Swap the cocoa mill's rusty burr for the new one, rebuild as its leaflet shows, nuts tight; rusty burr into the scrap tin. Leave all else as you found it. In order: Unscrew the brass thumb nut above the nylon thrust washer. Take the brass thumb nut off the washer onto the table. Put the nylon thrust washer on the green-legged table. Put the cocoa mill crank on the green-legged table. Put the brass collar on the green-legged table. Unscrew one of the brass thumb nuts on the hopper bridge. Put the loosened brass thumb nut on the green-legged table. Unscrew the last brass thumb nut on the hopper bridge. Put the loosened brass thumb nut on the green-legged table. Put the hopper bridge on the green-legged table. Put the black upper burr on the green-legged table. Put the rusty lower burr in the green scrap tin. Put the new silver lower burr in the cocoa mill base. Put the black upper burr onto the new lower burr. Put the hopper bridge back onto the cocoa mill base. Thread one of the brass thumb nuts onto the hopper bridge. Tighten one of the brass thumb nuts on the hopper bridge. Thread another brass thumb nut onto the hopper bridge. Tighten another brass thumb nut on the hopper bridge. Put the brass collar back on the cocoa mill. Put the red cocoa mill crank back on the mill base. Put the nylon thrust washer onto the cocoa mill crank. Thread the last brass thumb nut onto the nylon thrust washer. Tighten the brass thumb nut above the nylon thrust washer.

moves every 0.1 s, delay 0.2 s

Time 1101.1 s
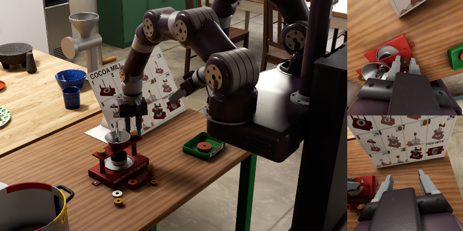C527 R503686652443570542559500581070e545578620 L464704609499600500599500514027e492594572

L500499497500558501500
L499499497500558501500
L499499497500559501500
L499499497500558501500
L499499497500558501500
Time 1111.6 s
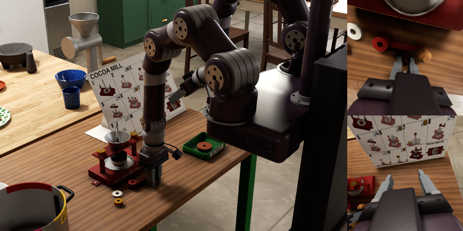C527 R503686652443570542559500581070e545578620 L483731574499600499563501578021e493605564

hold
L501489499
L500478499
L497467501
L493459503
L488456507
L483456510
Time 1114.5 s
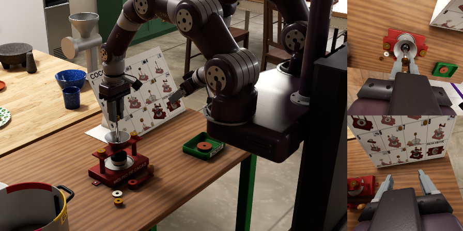C527 R503686652443570542559500581070e545578620 L452682595499600500563500578020e487574560

L501504499
L501504499
L501504499
L500504500
L500504500
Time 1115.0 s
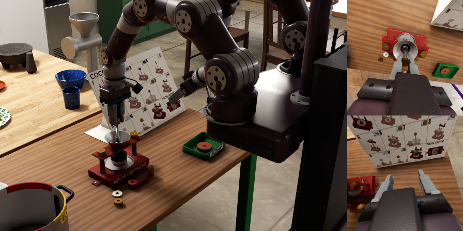C527 R503686652443570542559500581070e545578620 L452685594500600500563500578020e487576561

L501503499
L501503499
L501504499
L501504499
L501503499
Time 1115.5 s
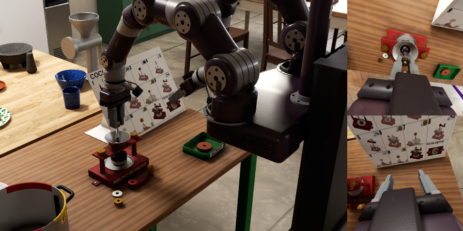C527 R503686652443570542559500581070e545578620 L452687595499600500563500578020e486578561

hold
hold
hold
L501506499
L501512499
L500514500
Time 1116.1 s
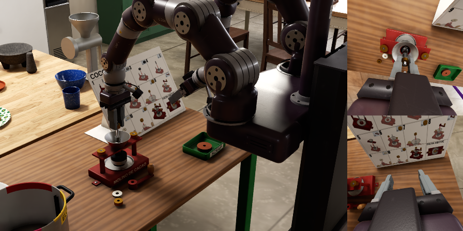C527 R503686652443570542559500581070e545578620 L452689595499600500563500578020e486579561

L500514500
L501511499
L501507499
L501503499
hold
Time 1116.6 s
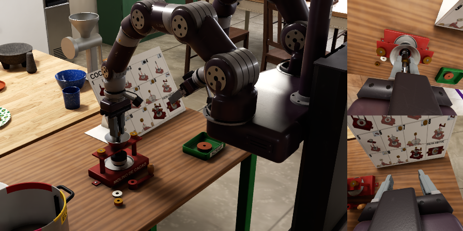C527 R503686652443570542559500581070e545578620 L452696595500600500563500578020e485585563

hold
L501500499500500500514
hold
hold
hold
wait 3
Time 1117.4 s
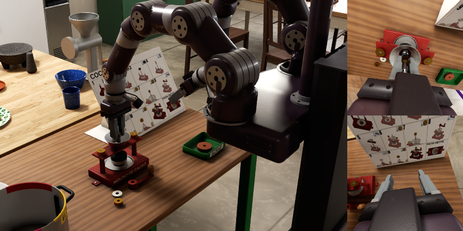C527 R503686652443570542559500581070e545578620 L452697595499600500563501578023e484586563

hold
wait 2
L502492498500499500500
L506487495500496500512
L516490487500487500500
L525496478500477500500
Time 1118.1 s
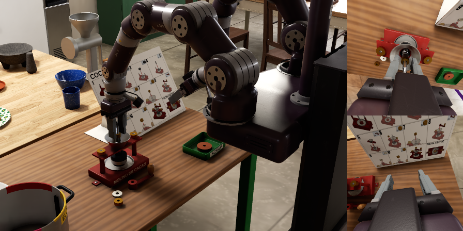C527 R503686652443570542559500581070e545578620 L452695594499600500562500579040e485585563

L530501471500470500500
L530507468500467500500
L520518468500465499500
L508530469500464499500
L500538473499465500500
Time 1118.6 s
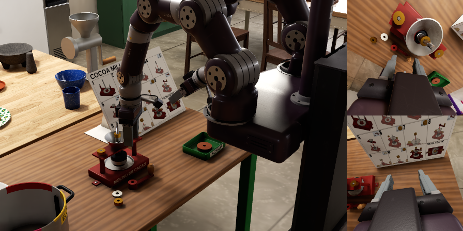C527 R503686652442570542559500581070e545578620 L466696581499600500516500599046e489576559

L497540477499467500500
L498534485500473500500
L499524493501481501500
L500512497500490501500
hold
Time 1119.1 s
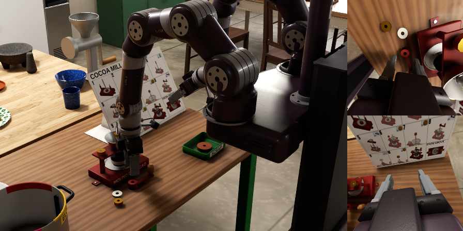C527 R502686652443570542559500581070e545578620 L466716569500600499457501590046e483590556

hold
L501499499
hold
hold
L501506500
L501513500
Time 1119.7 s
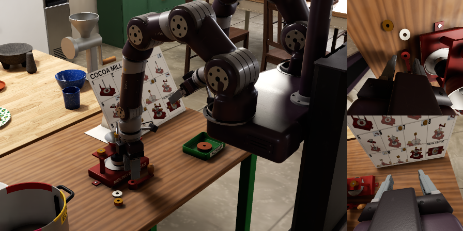C527 R503686652443570542559500581070e545578620 L466718569500600499452501588046e483593556

L500520500
L500524500
L500521500501500500500
L501515499
L501507499
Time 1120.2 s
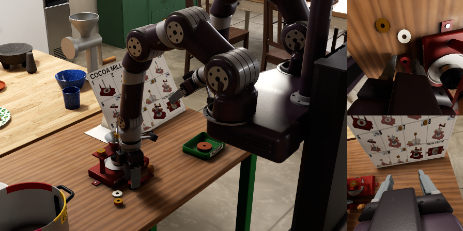C527 R503686652443570542559500581070e545578620 L466728569500600499452501588046e482602557

hold
hold
hold
L501499499500500500470
hold
hold
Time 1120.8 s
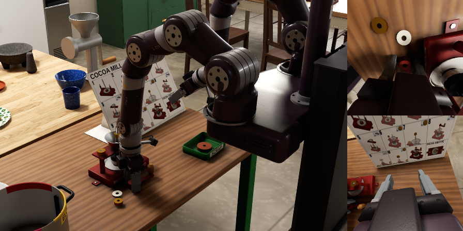C527 R503686652443570542559500581070e545578620 L466731569500600499452501588046e481606557

hold
hold
hold
L501488500
L501474500
L501460499
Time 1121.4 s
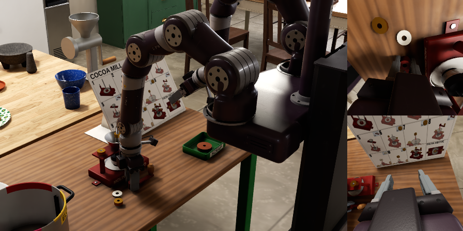C527 R503686652443570542559500581070e545578620 L466730569500600499452501588027e481606557

L501450500
L499446506
L497447513
L495450521499499499500
L492453528
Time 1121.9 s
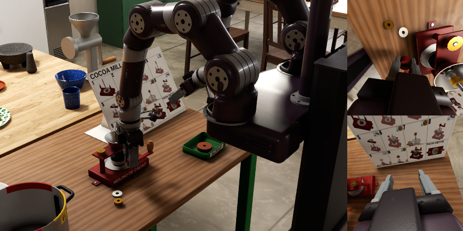C527 R503686652443570542559500581070e545578620 L465706571500600500452500588027e484585555

L490456532500499500500
L488460532
L484471529
L480483526
L482493519
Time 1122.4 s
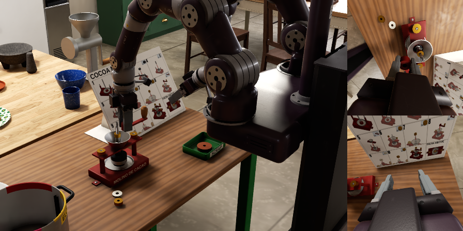C527 R503686652443570542559500581070e545578620 L459683587500600499451501587027e490570557

L486498512
L493499506
hold
hold
hold
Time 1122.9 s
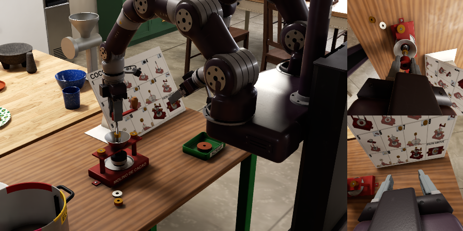C527 R502686652443570542559500581070e545578620 L452680595500600499451501587027e487574560

hold
hold
hold
hold
hold
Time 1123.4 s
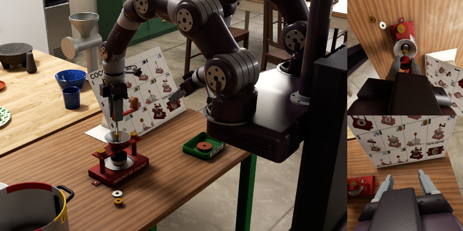C527 R503686652443570542559500581070e545578620 L452680595500600499451501587027e487574560

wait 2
L501501499
L501503499
L501504499
L501504499
L501504499
